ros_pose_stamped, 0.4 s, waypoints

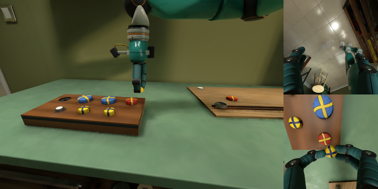R 452 -283 75, 1 -1 -100, 71 -70 1, 21, tips 0 -20 129, 12 18 131, -12 18 131. L 272 425 313, 0 1 -100, 12 -99 -1, 126, tips 0 75 145, 12 -74 147, -12 -74 147. Base. Head -40 21. Camera 171 -60 199, 72 -60 -36, -64 -77 0
right_pose: {position: {x: 0.4516, y: -0.2831, z: 0.0754}, orientation: {x: 0.923, y: 0.384, z: 0.001, w: 0.004}}
right_gripper: {position: 0.0205}
right_thumb: {thumb_x: 0.0000, thumb_y: -0.0198, thumb_z: 0.1292}
right_index: {index_x: 0.0115, index_y: 0.0176, index_z: 0.1308}
right_middle: {middle_x: -0.0115, middle_y: 0.0181, middle_z: 0.1310}
left_pose: {position: {x: 0.2716, y: 0.4246, z: 0.3130}, orientation: {x: -0.998, y: -0.059, z: 0.001, w: 0.005}}
left_gripper: {position: 0.1261}
left_thumb: {thumb_x: 0.0000, thumb_y: 0.0751, thumb_z: 0.1454}
left_index: {index_x: 0.0115, index_y: -0.0741, index_z: 0.1465}
left_middle: {middle_x: -0.0115, middle_y: -0.0741, middle_z: 0.1465}
base: {forward: 0.0000, left: 0.0000, turn_left: 0.000}
head: {pan: -0.698, tilt: 0.368}

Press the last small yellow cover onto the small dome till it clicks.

right_pose: {position: {x: 0.5122, y: -0.1449, z: 0.0723}, orientation: {x: 0.888, y: 0.460, z: 0.001, w: 0.003}}
right_gripper: {position: 0.0060}
right_thumb: {thumb_x: 0.0000, thumb_y: -0.0111, thumb_z: 0.1249}
right_index: {index_x: 0.0115, index_y: 0.0104, index_z: 0.1275}
right_middle: {middle_x: -0.0115, middle_y: 0.0095, middle_z: 0.1266}
left_pose: {position: {x: 0.2716, y: 0.4249, z: 0.3118}, orientation: {x: -0.998, y: -0.059, z: 0.002, w: 0.004}}
base: {forward: 0.0001, left: 0.0000, turn_left: 0.000}
